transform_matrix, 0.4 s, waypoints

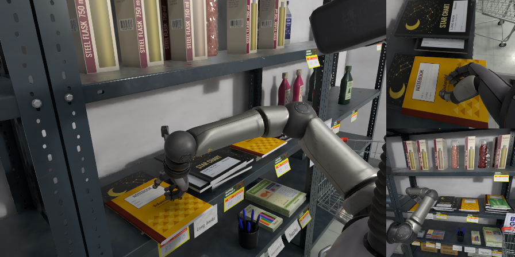R 556 -8 72, 73 32 -61, -20 -75 -63, 27, tips 13 20 104, 18 59 105, 3 59 105, -10 59 102. Base. Camera 26 371 459, 68 -66 -32, -70 -71 -5
matrix: 0.656 -0.199 0.728 0.556 -0.579 -0.752 0.315 -0.008 0.485 -0.628 -0.608 0.072; gripper: 0.027; thumb: 0.013 0.020 0.104; index: 0.018 0.059 0.105; middle: 0.003 0.059 0.105; ring: -0.010 0.059 0.102
base: 0.000 0.000 0.000

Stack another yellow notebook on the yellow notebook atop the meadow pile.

matrix: 0.095 -0.536 0.839 0.447 -0.995 -0.083 0.060 -0.038 0.037 -0.840 -0.541 0.059; thumb: 0.012 0.020 0.104; index: 0.017 0.059 0.105; middle: 0.003 0.060 0.105; ring: -0.011 0.059 0.102
